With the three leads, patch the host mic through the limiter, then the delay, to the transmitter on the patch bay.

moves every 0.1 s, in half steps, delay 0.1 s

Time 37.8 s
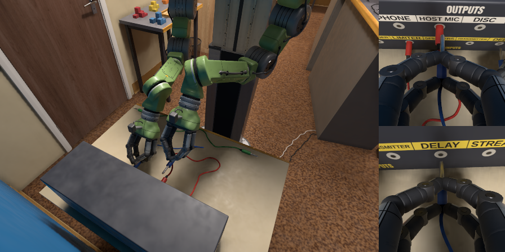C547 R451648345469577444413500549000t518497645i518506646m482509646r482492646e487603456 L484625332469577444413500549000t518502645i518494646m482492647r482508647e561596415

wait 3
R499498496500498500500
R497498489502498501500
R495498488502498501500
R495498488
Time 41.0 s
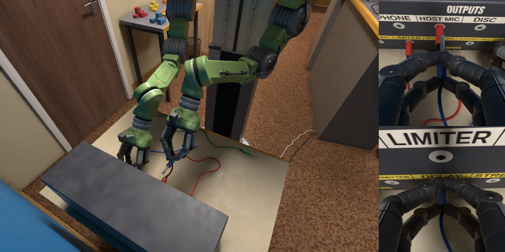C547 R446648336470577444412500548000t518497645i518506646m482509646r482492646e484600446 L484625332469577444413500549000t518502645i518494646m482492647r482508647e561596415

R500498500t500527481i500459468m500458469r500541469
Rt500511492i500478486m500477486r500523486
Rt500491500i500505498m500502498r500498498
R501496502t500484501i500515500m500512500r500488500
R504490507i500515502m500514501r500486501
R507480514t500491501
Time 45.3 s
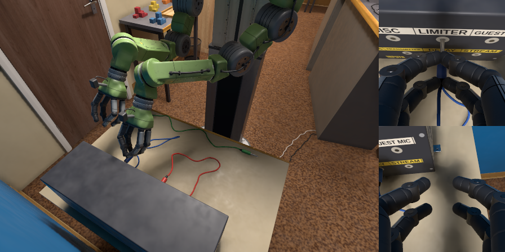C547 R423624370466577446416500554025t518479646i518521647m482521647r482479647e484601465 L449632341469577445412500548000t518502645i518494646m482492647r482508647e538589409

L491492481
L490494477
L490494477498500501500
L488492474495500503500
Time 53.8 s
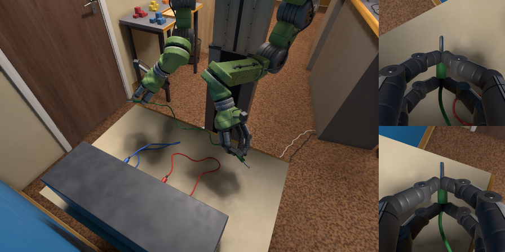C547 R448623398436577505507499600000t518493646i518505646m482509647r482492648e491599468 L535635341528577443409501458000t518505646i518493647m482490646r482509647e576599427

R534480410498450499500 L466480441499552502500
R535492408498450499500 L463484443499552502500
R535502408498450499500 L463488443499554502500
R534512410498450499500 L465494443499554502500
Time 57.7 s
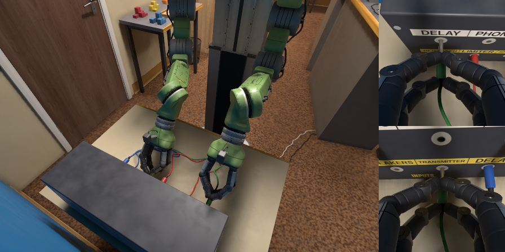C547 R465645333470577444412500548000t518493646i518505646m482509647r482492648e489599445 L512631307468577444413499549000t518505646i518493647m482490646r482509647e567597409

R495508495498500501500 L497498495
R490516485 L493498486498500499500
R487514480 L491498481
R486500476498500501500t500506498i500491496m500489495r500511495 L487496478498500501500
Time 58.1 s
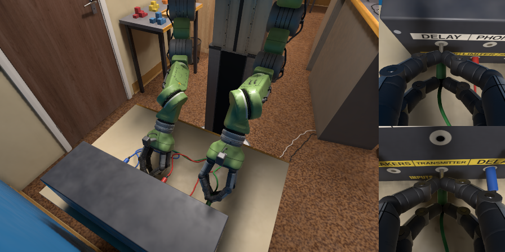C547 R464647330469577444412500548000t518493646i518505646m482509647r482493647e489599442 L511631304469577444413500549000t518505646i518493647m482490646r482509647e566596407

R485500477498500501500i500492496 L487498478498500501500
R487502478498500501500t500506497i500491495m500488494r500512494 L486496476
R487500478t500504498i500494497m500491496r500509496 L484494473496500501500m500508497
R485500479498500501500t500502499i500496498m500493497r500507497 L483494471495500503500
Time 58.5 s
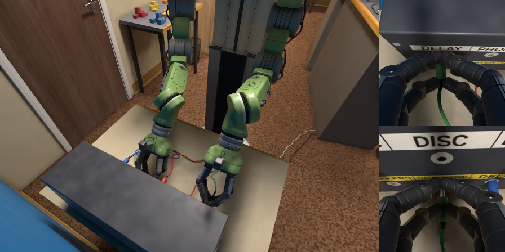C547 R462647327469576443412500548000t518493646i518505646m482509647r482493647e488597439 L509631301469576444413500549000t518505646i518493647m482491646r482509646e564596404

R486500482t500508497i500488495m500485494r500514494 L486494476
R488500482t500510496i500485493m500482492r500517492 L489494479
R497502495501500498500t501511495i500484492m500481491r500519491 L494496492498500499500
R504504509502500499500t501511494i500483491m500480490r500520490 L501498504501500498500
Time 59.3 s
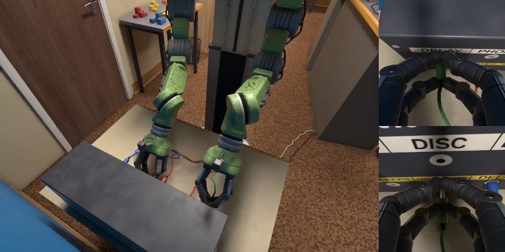C547 R462647327469576443412500548000t518494646i518504646m482508647r482493647e488597439 L509631301469577444412500548000t518505646i518493646m482490646r482508646e564595404

L499498502
R500504506t500508495i500487492m500483490r500517490 L498498501t500499499i500503498m500503498r500497498
R501504504t500495499i500503498m500499497r500500497 L498498499t500509500i500494500m500495500r500506500
Rt500486501i500516501m500511499r500488499 Lt500514500i500487500m500490500r500511500
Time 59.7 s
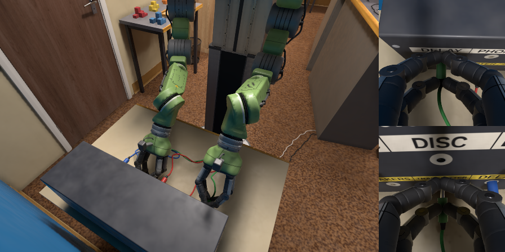C547 R462647327469576443412500548000t518493646i518504645m482509647r482492647e488597440 L509631301469577444412500548000t518506646i518493646m482490646r482509646e564596404

R502502507t500487501i500517502m500513500r500486500 L501496502t500513501i500487501m500489501r500512501
R503492511t500491501i500513502m500513501r500487501 L504492509t500508500
R507480514m500506501r500494501 L506482516t500503500i500496500m500497500r500503500
R511464521m500501500r500499500 L510464523
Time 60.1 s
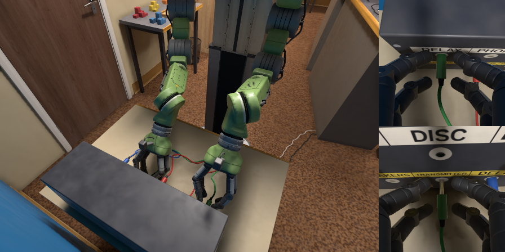C547 R463646328469577444412500548025t518479646i518520647m482521646r482479646e488598441 L510629302469577444412500548024t518520647i518480647m482479647r482520647e565596405

R514450533m500499500 L517452531
R515436543r500501500 L525452538
R517426554t500497500i500503500m500503500r500497500 L533460546t500503500i500497500m500497500r500503500
R520416563498500501500t500491500i500509500m500509500r500491500 L542462552498500499500t500508500i500492500m500491500r500509500
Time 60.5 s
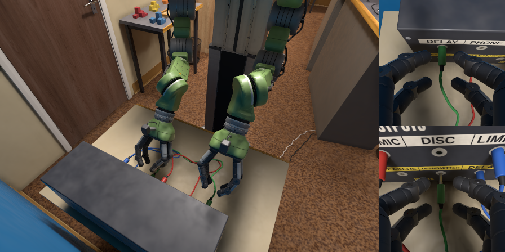C547 R465636335469577444412500548026t518479646i518521647m482521646r482479646e489599446 L514621308469577444412500548025t518521647i518479647m482480646r482520647e567595408

R521408570t500488500i500512500m500512500r500488500 L547460558498500501500t500512500i500488500m500488500r500512500
R519410569i500509500 L547460556498500501500r500510500
R517418562499500502500t500496500 L542464551498500501500
R513436551 L533470540
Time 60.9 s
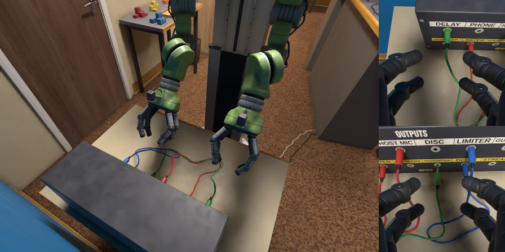C547 R470618349469575442412500548049t518467646i518532647m482532647r482468647e491599456 L523613319468575442413500548048t518532647i518468647m482468646r482532647e573596419

R509452537 L523478529
R505472520500502500500 L512488516
hold
R499498502500500500500 L501500502
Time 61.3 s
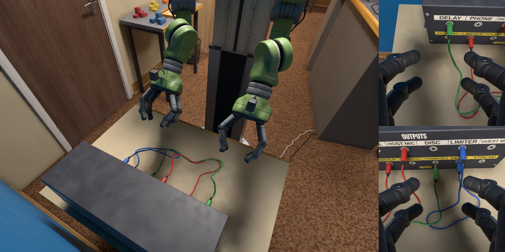C547 R471609355468575442412500548050t518467646i518533647m482533646r482467647e491598460 L527609324468575442413500548050t518533647i518467647m482467646r482533647e576596424

hold
R501498502
hold
hold
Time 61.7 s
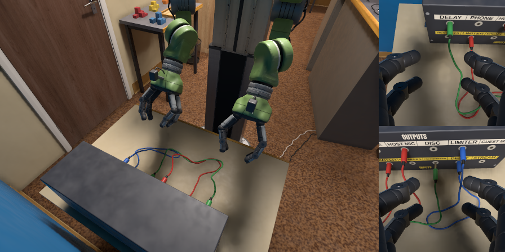C547 R471609355468575442412500548050t518467646i518533647m482533646r482467646e491598460 L528609324468575442412500548050t518533647i518467647m482467646r482533647e576596424

hold
hold
R501498502
R501498502
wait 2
R496514484t500505500i500494500m500495500r500505500
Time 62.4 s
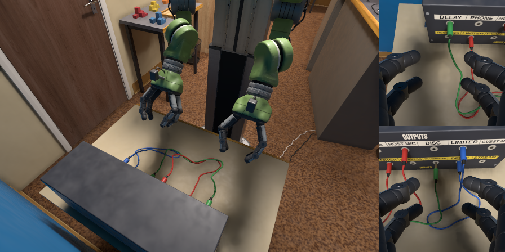C547 R472609355468575442412500548050t518467646i518533647m482533646r482467646e491598460 L528609324468575442412500548050t518533647i518467647m482467646r482533647e576596424

R492532467t500511500i500488500m500489500r500511500
R493554457t500511500m500488500r500512500
R495574457t500508498i500487497m500487497r500513497
R494586461t500501500i500498500m500499500r500501500
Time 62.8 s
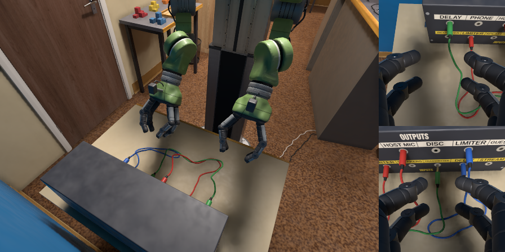C547 R470620347468575443412500548026t518479646i518520646m482521646r482479646e491599455 L528609324468575442412500548050t518533647i518467647m482467646r482533647e576596424

R493588465t500504499i500494498m500495499r500505499
R494582469t500513496i500482493m500483494r500517494
R493572473t500501500i500498500m500498500r500502500
R490554475t500496502i500507503m500506502r500494502
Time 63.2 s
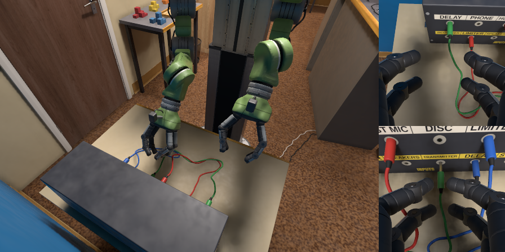C547 R469636340468575443412500548007t518487644i518509642m482511643r482489643e491601453 L528609324468575442412500548050t518533647i518467647m482467646r482533647e576596424

R488540474
R486540474
R484546473
R487538480
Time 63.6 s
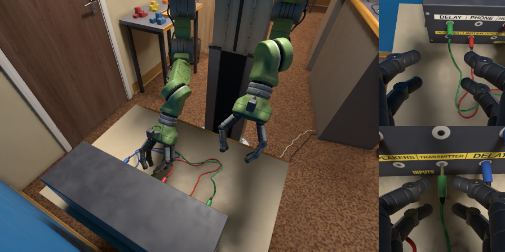C547 R466645334468575442412500548023t518480647i518519647m482520646r482480646e490600448 L528609324468575442412500548050t518533647i518467647m482467646r482533647e576596424

R493524488i500501500
hold
R499502502
hold
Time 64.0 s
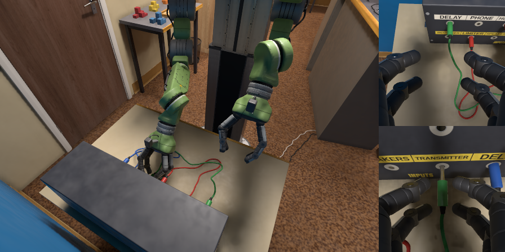C547 R465650332468575442412500548025t518480647i518520647m482521646r482479646e489600445 L528609324468575442412500548050t518533647i518467647m482467646r482533647e576596424

hold
Rt500503500i500497500m500498501r500502501
R501500504t500505500i500495500m500496500r500504500
Rt500505500i500495500m500495500r500505500
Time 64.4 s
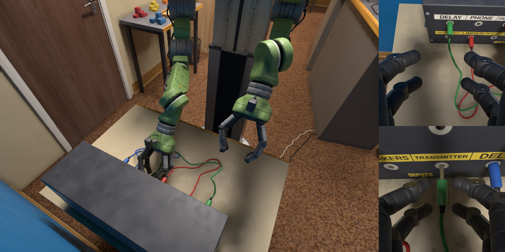C547 R465650332468575442412500548022t518482647i518519647m482520647r482480647e489600445 L528609324468575442412500548050t518533647i518467647m482467646r482533647e576596424

Rt500505500i500494500m500495500r500505500
Rt500505500i500495500m500495500r500505500
Rt500505500i500494500m500495500r500505500
Rt500505500i500494500m500495500r500505500
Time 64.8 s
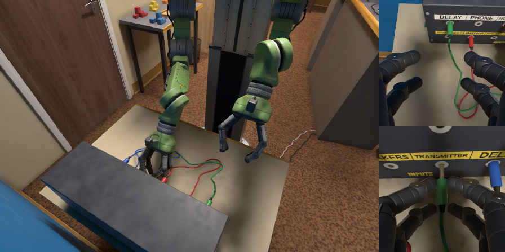C547 R465650332468575442412500548007t518489647i518512647m482513647r482487647e489600446 L528609324468575442412500548050t518533647i518467647m482467646r482533647e576596424

Rt500505500i500494500m500495500r500505500
Rt500505500i500494500m500495500r500505500
Rt500505500i500494500m500499500r500501500
Rt500505499i500493499
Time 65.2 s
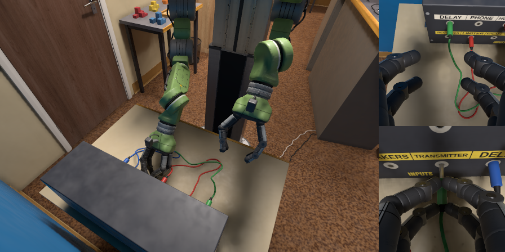C547 R465650332468575442412500548000t518494647i518507648m482510647r482490647e489600446 L528609324468575442412500548050t518533647i518467647m482467646r482533647e576596424

Rt500505499i500495498m500497499r500503499
Rt500510495i500484492m500484493r500516493
Rt500521487i500468480m500468482r500532482
Rt500532477i500456464m500456467r500544467
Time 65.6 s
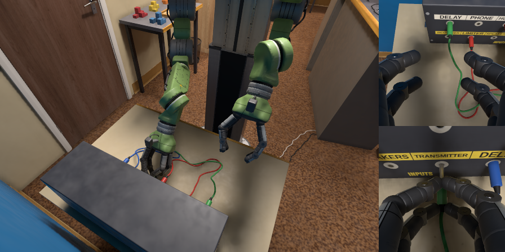C547 R465650332468575442412500548000t518496647i518506648m482509647r482491647e489600446 L528609324468575442412500548050t518533647i518467647m482467646r482533647e576596424

Rt500533476i500453460m500454463r500546463
R499496502
R498492499502500499500i500453460
R497488497505500497500
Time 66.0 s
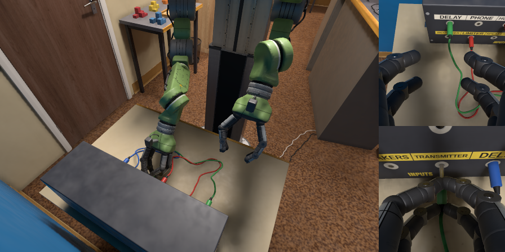C547 R464650332468575443412500548000t518497646i518506647m482508646r482491647e489600445 L528609324468575442412500548050t518533647i518467647m482467646r482533647e576596424

R496490493
R493494488
R490496483
R487494478498500501500
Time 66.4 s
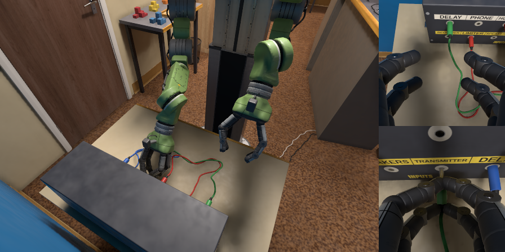C547 R464649331469577444412500548000t518497646i518506647m482508646r482491647e489599443 L528609324468575442412500548050t518533647i518467647m482467646r482533647e576596424

R485496477
R484492473495500503500
R483492471
R484494475495500503500
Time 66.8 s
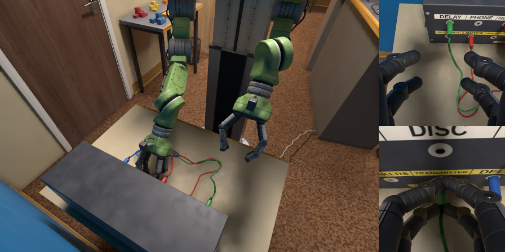C547 R462649327469577444412500548000t518497646i518506647m482508646r482491646e488597439 L528609325468575442412500548050t518533647i518467647m482467646r482533647e576596424

R487492480
R488492482m500455464
R494494492498500499500
R499496502501500498500
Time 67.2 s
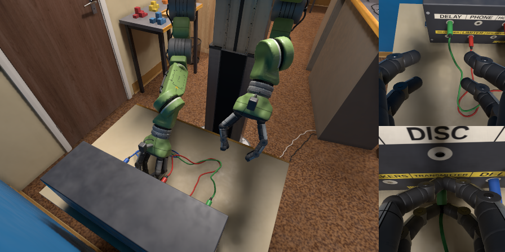C547 R462649327469577444412500548000t518497646i518506647m482508646r482491646e488597438 L528609325468575442412500548050t518533647i518467647m482467646r482533647e576596424

R501498502
hold
hold
hold
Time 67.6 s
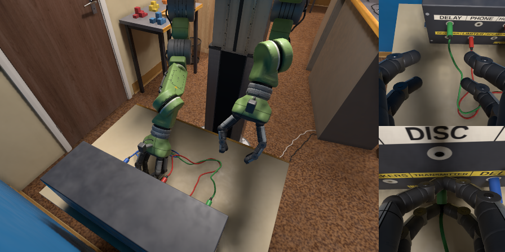C547 R462649327470577445412500548000t518497646i518506647m482508646r482491646e488597439 L527609324468575442413500548050t518533647i518467647m482467646r482533647e576596424

R498498499t500531477i500454460m500455464r500545464
R499498498t500521485i500465473m500466476r500535476
R498496499t500500496i500491492m500490493r500510493
R499496502t500485501i500512499m500510500r500491500
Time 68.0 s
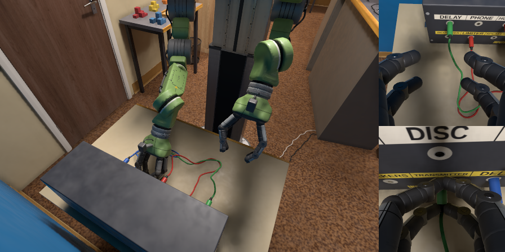C547 R462649327470577444412500548000t518496646i518505647m482509646r482492646e488597439 L528609324468575442412500548050t518533647i518467647m482467646r482533647e576596424

R502490507t500484502i500515501m500513501r500487501
R507480514t500488502m500514501r500487501
R510466523i500508501m500507501r500493501
R514450533m500501500r500498500
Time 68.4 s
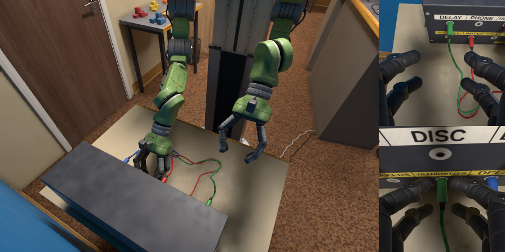C547 R463645329470577444412500548023t518480647i518519647m482522646r482479647e488598442 L528609324468575442412500548050t518533647i518467647m482467646r482533647e576596424

R517436544r500501500
R517426554t500497500i500503500m500502500r500498500
R518414565499500502500t500491500i500508500m500508500r500493500
R520406572498500501500t500488500i500512500m500512500r500488500
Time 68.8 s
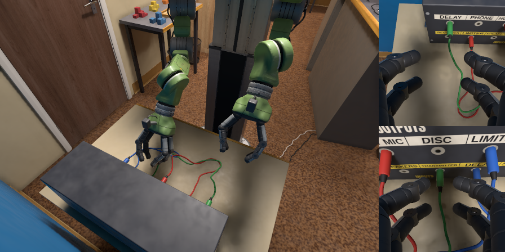C547 R467630340469576443412500548031t518476647i518523647m482524647r482477647e490599451 L528609324468575442413500548050t518533647i518467647m482467646r482533647e576596424

R521408570498500501500
R519418563
R513434551r500498500
R511450538500502500500
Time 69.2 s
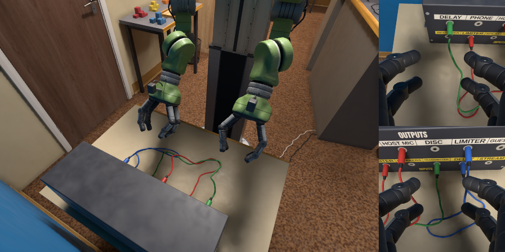C547 R470614351469575442412500548049t518468647i518532647m482533647r482467647e491599458 L528609324468575442413500548050t518533647i518467647m482467646r482533647e576596424

R506472522
hold
R499498502
hold
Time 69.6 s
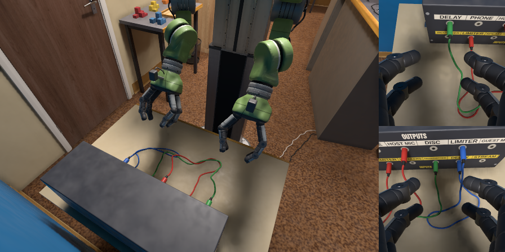C547 R471609355468575442412500548050t518467647i518533647m482533647r482467647e491598460 L527609324468575442412500548050t518533647i518467647m482467646r482533647e576596424

hold
hold
hold
hold
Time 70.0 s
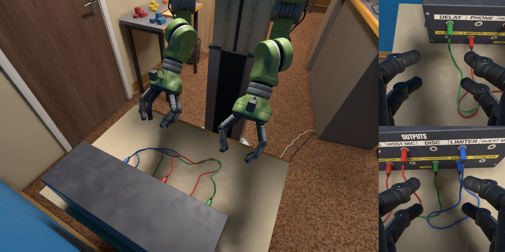C547 R471609355468575442413500548050t518467647i518533647m482533647r482467647e491598460 L528609324468575442412500548050t518533647i518467647m482467646r482533647e576596424

hold
hold
hold
hold
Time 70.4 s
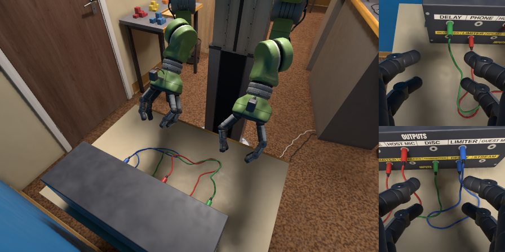C547 R471609355468575442413500548050t518467647i518533647m482533647r482467647e491598460 L528609324468575442412500548050t518533647i518467647m482467646r482533647e576596424

done
